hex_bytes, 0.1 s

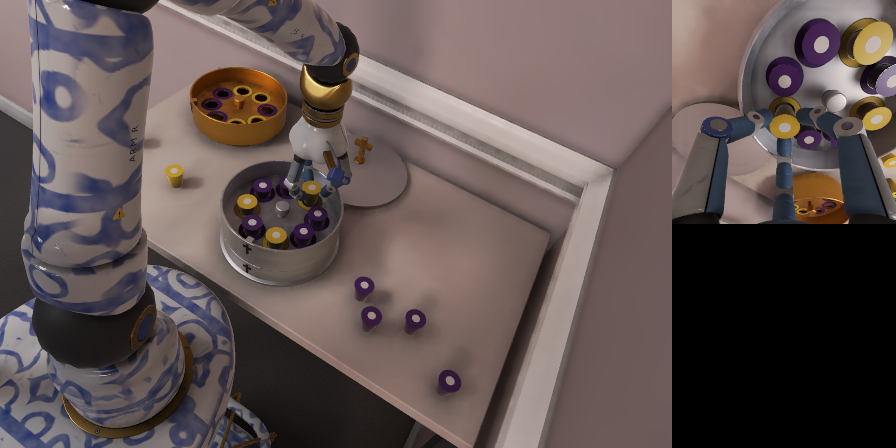R 40 567 549, 1 100 0, -97 1 24, 29, tips 0 -22 146, 20 12 147, -19 11 146. Base. Camera 664, 11 77 63, 99 -14 0

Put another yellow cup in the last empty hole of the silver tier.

806801830800800800E638007F48048008008007F4805808800800800
